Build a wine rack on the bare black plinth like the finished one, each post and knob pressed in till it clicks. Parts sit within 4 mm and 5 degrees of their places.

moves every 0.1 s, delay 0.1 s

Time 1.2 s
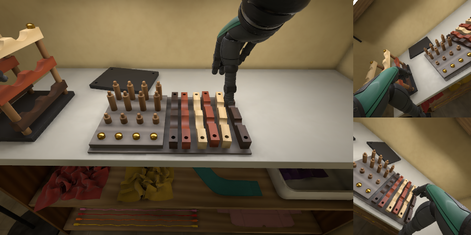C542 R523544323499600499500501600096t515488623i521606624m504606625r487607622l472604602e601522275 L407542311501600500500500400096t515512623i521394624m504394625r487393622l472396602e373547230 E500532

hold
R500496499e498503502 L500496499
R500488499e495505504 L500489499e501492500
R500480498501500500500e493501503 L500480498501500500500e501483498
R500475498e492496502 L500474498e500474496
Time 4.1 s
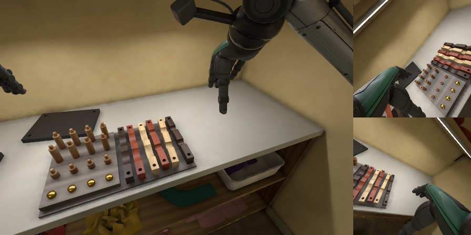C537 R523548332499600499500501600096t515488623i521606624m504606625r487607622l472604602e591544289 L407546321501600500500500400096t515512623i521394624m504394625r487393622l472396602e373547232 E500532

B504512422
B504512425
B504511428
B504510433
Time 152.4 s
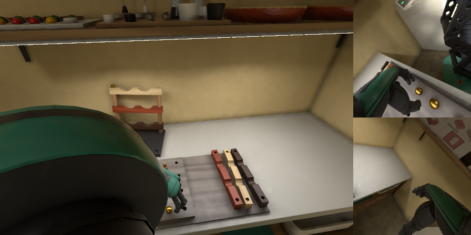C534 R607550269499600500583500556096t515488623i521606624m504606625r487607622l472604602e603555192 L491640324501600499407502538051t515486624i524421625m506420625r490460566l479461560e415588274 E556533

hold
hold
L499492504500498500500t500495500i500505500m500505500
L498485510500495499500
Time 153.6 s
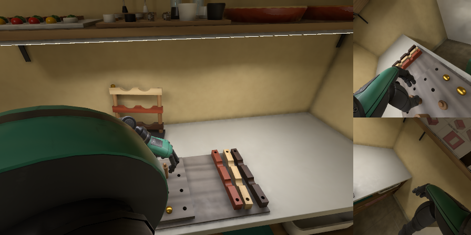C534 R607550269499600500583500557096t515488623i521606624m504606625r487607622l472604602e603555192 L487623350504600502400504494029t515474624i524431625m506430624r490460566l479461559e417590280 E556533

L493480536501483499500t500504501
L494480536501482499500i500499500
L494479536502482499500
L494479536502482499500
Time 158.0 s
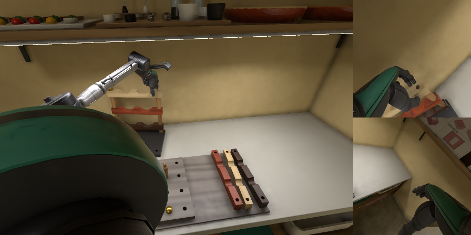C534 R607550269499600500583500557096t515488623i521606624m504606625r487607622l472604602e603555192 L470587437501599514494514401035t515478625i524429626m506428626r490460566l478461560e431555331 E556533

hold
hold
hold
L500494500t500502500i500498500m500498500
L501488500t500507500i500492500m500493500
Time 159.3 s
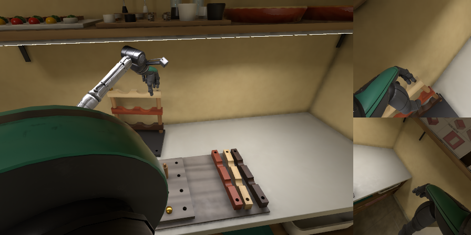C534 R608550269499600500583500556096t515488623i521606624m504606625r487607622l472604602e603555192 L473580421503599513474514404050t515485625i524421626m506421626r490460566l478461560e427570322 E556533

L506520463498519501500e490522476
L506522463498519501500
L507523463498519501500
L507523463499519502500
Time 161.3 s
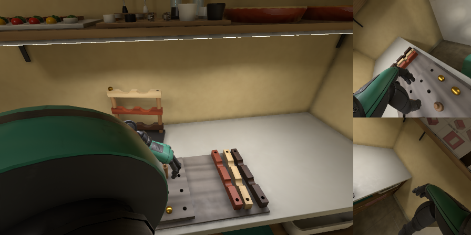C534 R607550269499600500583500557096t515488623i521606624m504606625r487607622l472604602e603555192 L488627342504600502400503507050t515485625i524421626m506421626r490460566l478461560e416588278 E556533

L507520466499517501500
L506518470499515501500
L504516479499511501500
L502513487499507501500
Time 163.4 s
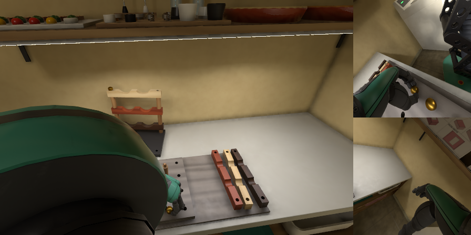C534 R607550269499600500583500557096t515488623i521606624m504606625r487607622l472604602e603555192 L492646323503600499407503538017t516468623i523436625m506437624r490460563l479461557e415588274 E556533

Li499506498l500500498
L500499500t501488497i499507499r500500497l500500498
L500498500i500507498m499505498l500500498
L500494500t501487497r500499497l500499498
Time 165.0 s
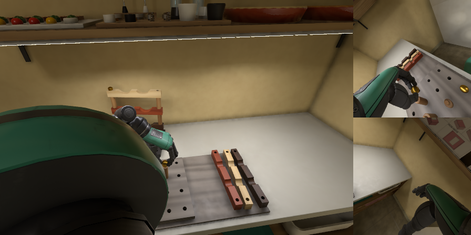C534 R607550269499600500583500557096t515488623i521606624m504606625r487607622l472604602e603555192 L487616354506600501400506502015t516468624i524438625m506438624r490457556l478458551e417587288 E556533

L493475546501482499500
L492476547501482499500
L493476547502482499500
L493476547502482499500
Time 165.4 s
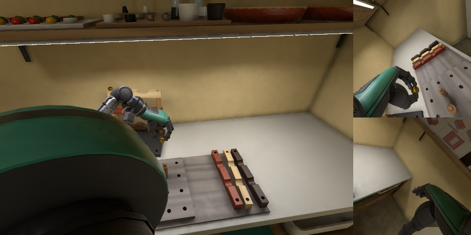C534 R607550269499600500583500557096t515488623i521606624m504606625r487607622l472604602e603555192 L484606374507600502404508475015t516468624i524438625m506438624r490457556l478458551e420584300 E556533

L493476547501482499500e505484525
L493477547501482498500e505481525
L493477547502482499500
L493476547502482499500
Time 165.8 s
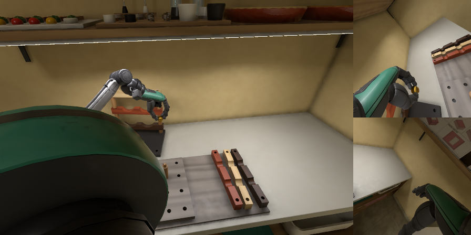C534 R607550269499600500583500557096t515488623i521606624m504606625r487607622l472604602e603555192 L480595395508600505414510450015t516468624i524438625m506438624r490457556l478458551e422577311 E556533

L494476547501482499500
L494477547501481499500
L494478547501482499500
L495479544501483499500
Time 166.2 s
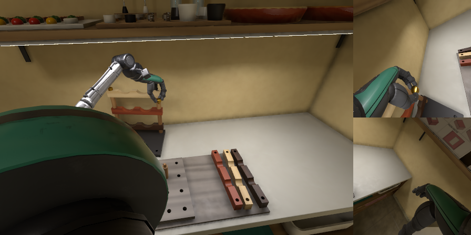C534 R607550269499600500583500557096t515488623i521606624m504606625r487607622l472604602e603555192 L477585416508599508432511428015t515468624i524438625m506438624r490457556l478458551e426566323 E556533

L496482539501485500500
L497491528502489500500
L498499517502493500500
L499502508501497500500t502486496
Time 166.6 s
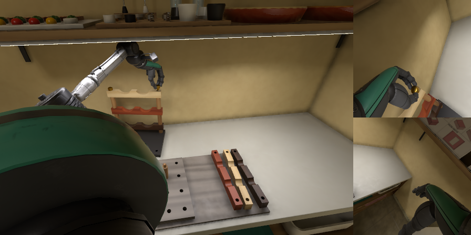C534 R607550269499600500583500556096t515488623i521606624m504606625r487607622l472604602e603555192 L474578433507599510449512415015t515468624i524438625m506438624r490457556l478458551e431552331 E556533

hold
hold
hold
L501502502497500503500
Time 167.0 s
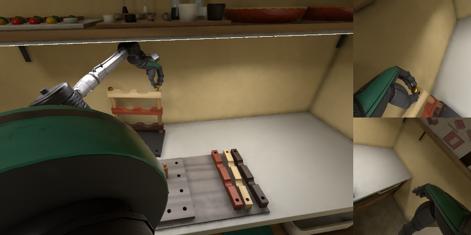C534 R608550269499600500583500556096t515488623i521606624m504606625r487607622l472604602e603555192 L474578435507599511452513414015t516468624i524438625m506439624r490457556l478458551e432550332 E556533

L502504503493500505500
L501502503495500504500
L499503501
L499504500
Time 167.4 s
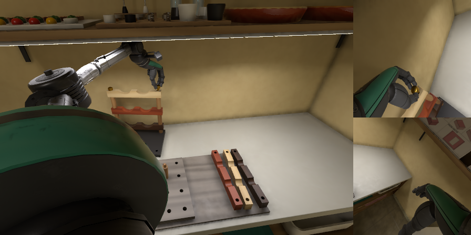C534 R607550269499600500583500557096t515488623i521606624m504606625r487607622l472604602e603555192 L474579436501600505451505413015t516468624i524438625m506439624r490457556l478458551e434540334 E556533

L499505500
L500508500
L500510500
L500511500
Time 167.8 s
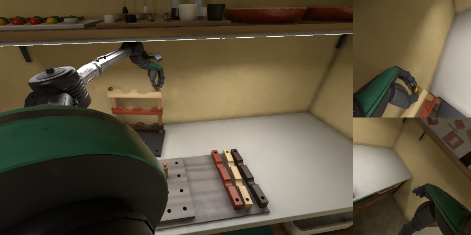C534 R608550269499600500582500557096t515488623i521606624m504606625r487607622l472604602e603555192 L474580437502600506451506413015t516468624i524438625m506439624r490457556l478458551e434540335 E556533

Lt503485495i498508498m500505498
hold
hold
L499506500501500499500
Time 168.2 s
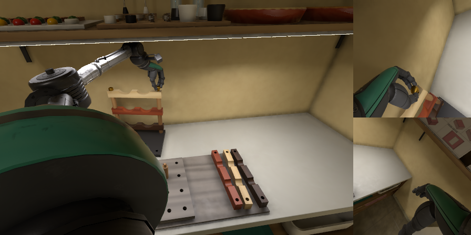C534 R608550269499600500583500557096t515488623i521606624m504606625r487607622l472604602e603555193 L474580437502600506451506413015t516468624i524438625m506439624r490457556l478458551e434541335 E556533

L498502500503500498500
L499498500503500497500
L499496500503500497500
L499496499
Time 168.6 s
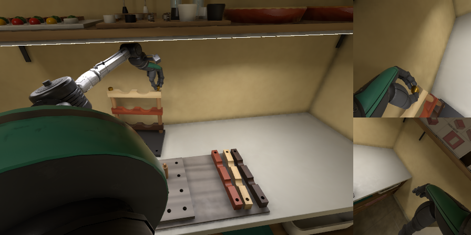C534 R608550269499600500583500556096t515488623i521606624m504606625r487607622l472604602e603555192 L474580436505599509451511413015t517468624i524437625m507438624r490457556l478458551e432547333 E556533

L499497499501500499500
hold
hold
hold
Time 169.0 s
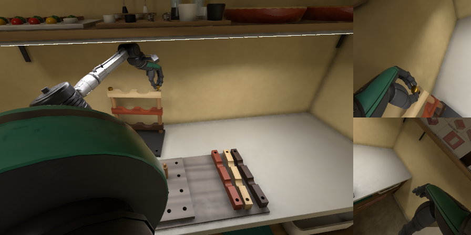C534 R608550269499600500583500556096t515488623i521606624m504606625r487607622l472604602e603555192 L474579436507599511452513414015t517468624i524437625m507438624r490457556l478458551e432550332 E556533

hold
hold
hold
hold
L502500500496500504500
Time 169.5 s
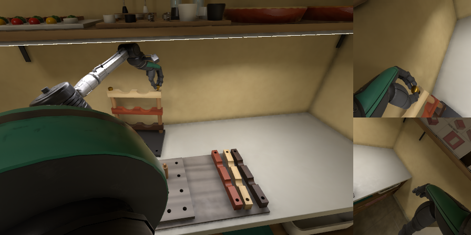C534 R607550269499600500583500557096t515488623i521606624m504606625r487607622l472604602e603555192 L474579436507599511452513414015t517468624i524437625m507438624r490457556l478458551e432550332 E556533

L503500500493500507500t501486496i498510497
L501499501495500505500
L500501500498500501500
L500503500
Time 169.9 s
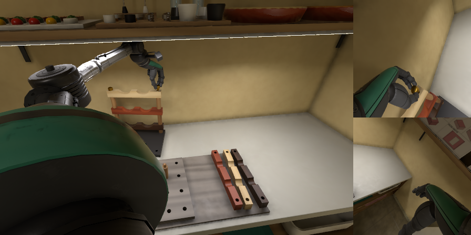C534 R607550269499600500583500556096t515488623i521606624m504606625r487607622l472604602e603555192 L473579436500600505451504413015t517468624i524438625m507439624r490457556l478458551e434539334 E556533

L499504500
L499506500
L500509499
L500509500
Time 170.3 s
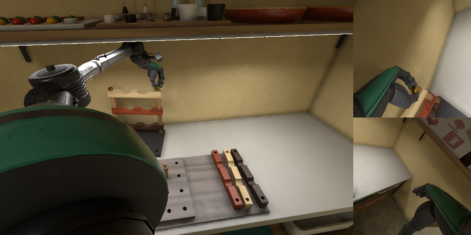C534 R608550269499600500583500557096t515488623i521606624m504606625r487607622l472604602e603555192 L474580437501600505451505413015t516468624i524438625m507439624r490457556l478458551e434540335 E556533

hold
L499509501
hold
Lt501486495i498509497m500504499
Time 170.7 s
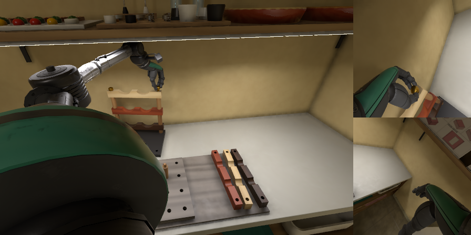C534 R608550269499600500583500557096t515488623i521606624m504606625r487607622l472604602e603555193 L474580437501600505451505413015t516468624i524438625m506439624r490457556l478458551e434540335 E556533

hold
L499506500500500500500
L498503500502500498500
L498501501503500497500
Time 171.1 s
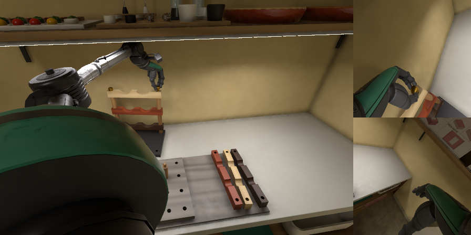C534 R607550269499600500583500556096t515488623i521606624m504606625r487607622l472604602e603555192 L474580436503600507451507413015t516468623i524438625m507438624r490457556l478458551e433544334 E556533

L498498500503500498500
L499496499503500498500
L499495499503500498500
hold
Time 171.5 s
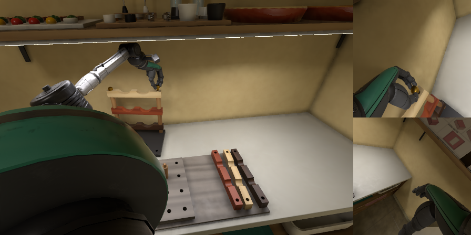C534 R608550269499600500583500557096t515488623i521606624m504606625r487607622l472604602e603555192 L474580436506599510451512413015t516468623i524438625m507438624r490457556l478458551e432549332 E556533

hold
L500499500
hold
hold
L504501500495500503500
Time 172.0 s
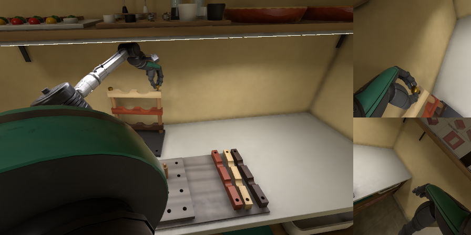C534 R607550269499600500582500557096t515488623i521606624m504606625r487607622l472604602e603555192 L474579436506599511451513414015t516468623i524438625m507438624r490457556l478458551e432550332 E556533

L505502500492500506500
L501499501495500505500
L500501501
L500503500
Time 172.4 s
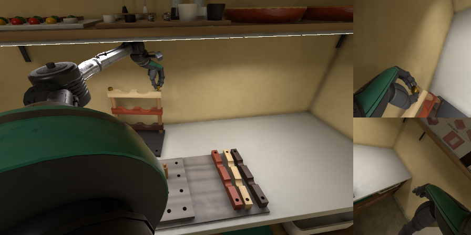C534 R607550269499600500583500557096t515488623i521606624m504606625r487607622l472604602e603555192 L474579436500600504451503413015t516468623i524438625m507438624r490457556l478458551e434538334 E556533

L499504500
L499503500
L500503501
L500503501499500500500
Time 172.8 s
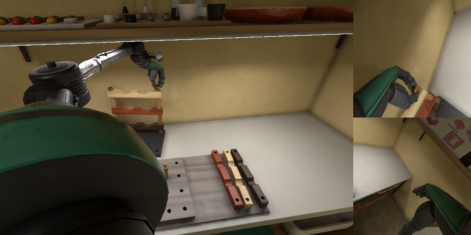C534 R608550269499600500583500557096t515488623i521606624m504606625r487607622l472604602e603555192 L474580437501600504451504413015t516468623i524438625m507438624r490457556l478458551e435538335 E556533

L499503500
L498503499
L498503498
L500503498
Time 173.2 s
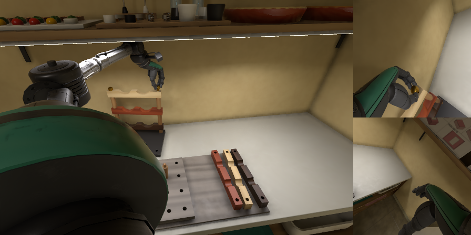C534 R607550269499600500583500557096t515488623i521606624m504606625r487607622l472604602e603555192 L474580436501600504451504413015t516468623i524438625m507438624r490457556l478458551e435537335 E556533

hold
L501503500
L501503501
hold
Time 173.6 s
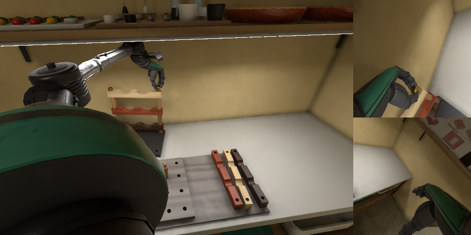C534 R608550269499600500583500556096t515488623i521606624m504606625r487607622l472604602e603555192 L474580436501600504451504413015t516468623i524438625m507438624r490457556l478458551e435537335 E556533

L500503501
L500503501
L499504501
L499507500
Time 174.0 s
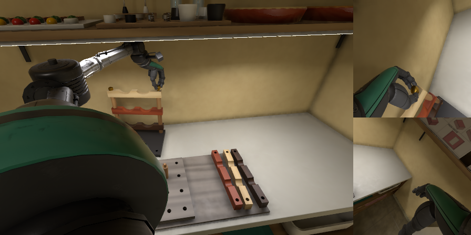C534 R608550269499600500583500557096t515488623i521606624m504606625r487607622l472604602e603555192 L474580437501600504451504413015t516468623i524438625m507438624r490457556l478458551e435536335 E556533

L499509499
L499510499
hold
hold
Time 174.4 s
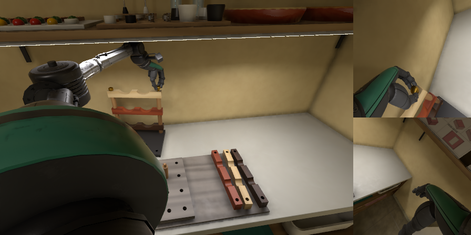C534 R608550269499600500583500557096t515488623i521606624m504606625r487607622l472604602e603555193 L474580437501600505451505413015t515468623i523438625m506438624r490457556l478458551e435537335 E556533

L500503501
L499498500t503486496
L498497500
L498498499
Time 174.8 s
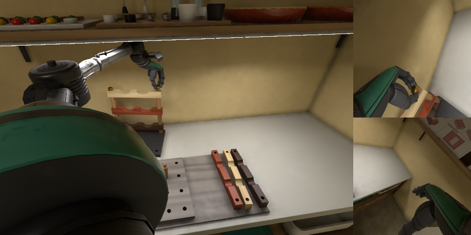C534 R607550269499600500583500556096t515488623i521606624m504606625r487607622l472604602e603555192 L474580436501600504451503413015t516468624i524438625m507438624r490457556l478458551e435537334 E556533

L498498499
hold
hold
hold
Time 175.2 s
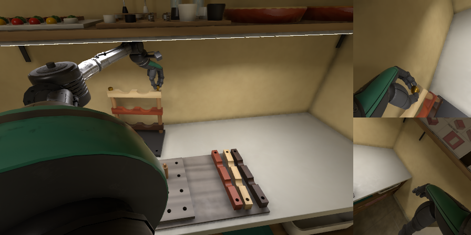C534 R608550269499600500583500556096t515488623i521606624m504606625r487607622l472604602e603555192 L473579436501600504451503413015t516468624i524438625m507438624r490457556l478458551e435538335 E556533

L500500501
L500500501
L500502500
L500504500
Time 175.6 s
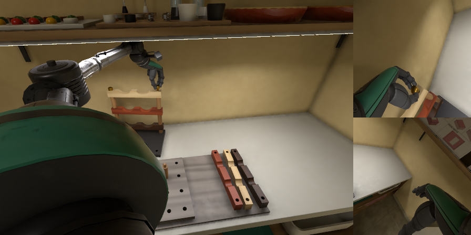C534 R607550269499600500583500557096t515488623i521606624m504606625r487607622l472604602e603555192 L473580436501600504451503413015t516468624i524438625m507438624r490457556l478458551e435537334 E556533

L501506500
L501507499
hold
L500501500
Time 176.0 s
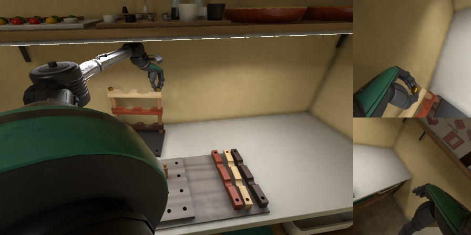C534 R608550269499600500583500557096t515488623i521606624m504606625r487607622l472604602e603555192 L473582436501600504451503413015t516468624i523438625m507438624r490457556l478458551e435538335 E556533

L500500500
hold
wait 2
Lt501493498i499505498m500502499
Lt500501500i500501500m500501500
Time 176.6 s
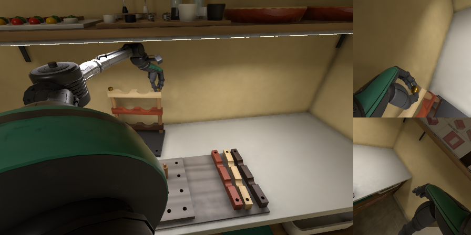C534 R608550269499600500583500557096t515488623i521606624m504606625r487607622l472604602e603555192 L473582436501600504451503413015t516468624i523438625m507438624r490457556l478458551e435538335 E556533

Li500499500m500499500
Lt500501500i500498500m500498500
Lt500501500i500498500m500497500
Lt500502500i500497500m500497500
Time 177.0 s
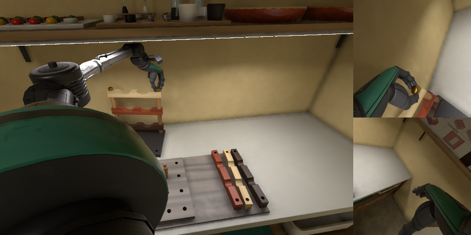C534 R608550269499600500583500556096t515488623i521606624m504606625r487607622l472604602e603555192 L473582436501600504451503413020t516470624i524435625m506436624r490457556l478458551e435538335 E556533

Lt500503500m500497500
Li500498500r500501502l500501501
Lt500502500m500498500r500504503l501503503
Lt499502500i500499500r500501505l500501504
L500498499501500499500m500499501r500501504l500501503
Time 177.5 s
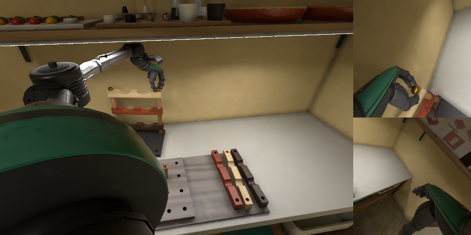C534 R608550269499600500583500557096t515488623i521606624m504606625r487607622l472604602e603555192 L473582436501600504451503413026t516473624i524433625m507433625r490460559l478460553e435538335 E556533

L499494499503500498500m500499501r500499505l501500506
L499490499505500496500r500501505
L498487498506500496500
L497489498504499497500r500500502l500500501
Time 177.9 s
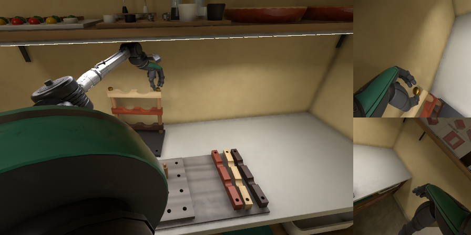C534 R608550269499600500583500557096t515488623i521606624m504606625r487607622l472604602e603555192 L474580436505599509451510413028t515474624i524432625m507432625r490460564l479461559e433546333 E556533

L497495499r500500501
hold
hold
hold
Lt500497501i500505500m500505500
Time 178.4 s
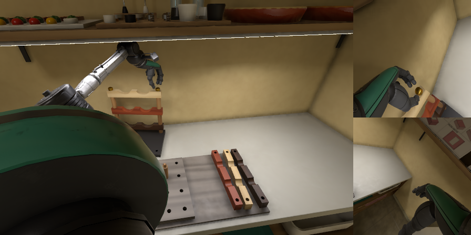C534 R607550269499600500583500557096t515488623i521606624m504606625r487607622l472604602e603555192 L473578436507599511452513413028t515474624i524432625m507432625r490460566l479461559e432551332 E556533

hold
Lt500496500i500505500m500506500
Lt500495500i500505500m500506500
Lt500495500i500505500m500506500
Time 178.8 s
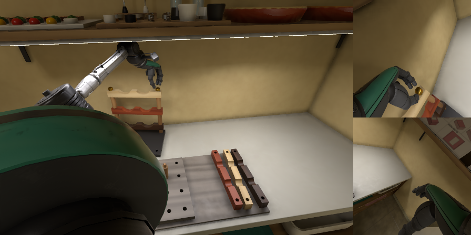C534 R608550269499600500583500557096t515488623i521606624m504606625r487607622l472604602e603555192 L473578436507599511452513413017t515470624i524438625m507439626r490460566l479461559e433551332 E556533

Lt500496500i500505500m500505500
Lt500495500i500504500
Lt500495499m500503499
Lt501483494i498508497m499508496r500500498l500500498
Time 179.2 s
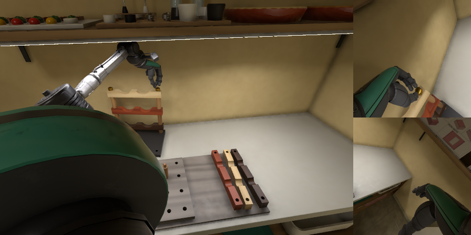C534 R608550269499600500583500557096t515488623i521606624m504606625r487607622l472604602e603555192 L473578436507599511452513413007t515465625i524443626m507443626r490460566l479461559e433551332 E556533

Lt500498499i500501499m500501499r500500501l501500500
L502502500499501501500t500502501i500498500m500498501r500500501l500500501
L503505500496501502500i501497501
L500509501495500503500m500498501
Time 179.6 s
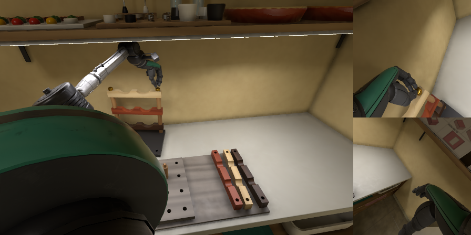C534 R608550269499600500583500557096t515488623i521606624m504606625r487607622l472604602e603555192 L474579436506599510451511414002t515461623i523444625m506445625r490460566l479461559e433550333 E556533

L498513501
L498515501
L497518501m500499501
L497520501t499500501
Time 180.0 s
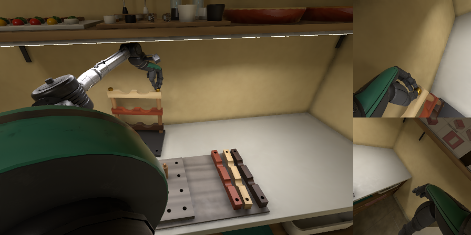C534 R607550269499600500583500557096t515488623i521606624m504606625r487607622l472604602e603555193 L473580437504600508451509413004t516462624i524444625m506444625r490460566l478461560e433546335 E556533

L497521502
Lt500497499i499502500m500501500r500500499
L498521502t500494497i499503499m500502499r500500497l501500498
hold
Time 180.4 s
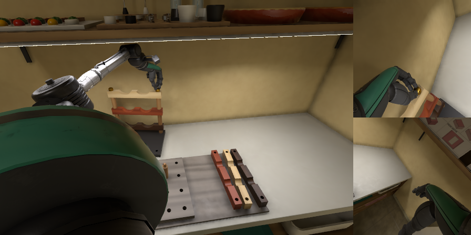C534 R607550269499600501583500557096t515488623i521606624m504606625r487607622l472604602e603555193 L473581438504600509451510413004t515462624i524443625m506444624r490460566l478461560e433546335 E556533

Li499504499m500503500r500500497l501500497
Lt500494499r500499497
L497521501r500499498
L497523501r500499500
L497524501
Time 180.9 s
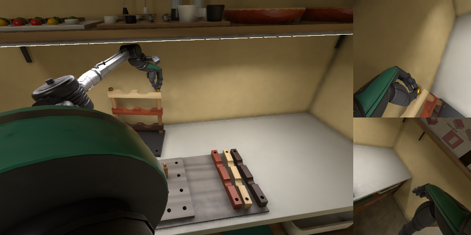C533 R608550269499600501583500556096t515488623i521606624m504606625r487607622l472604602e603555193 L473581438505600509451510413003t515462624i524443626m506444624r490459562l479461556e433546335 E556533

hold
L497524502
hold
hold
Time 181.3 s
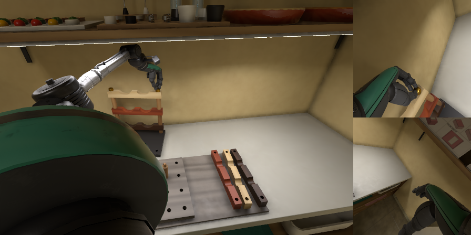C533 R607550270499600501583500556096t515488623i521606624m504606625r487607622l472604602e603555194 L473581438505599509451510413003t515461624i524443626m506444624r490459562l479461556e434546335 E556533

L498518501
L498512500r500500499
L499507500l500500499
L500503500
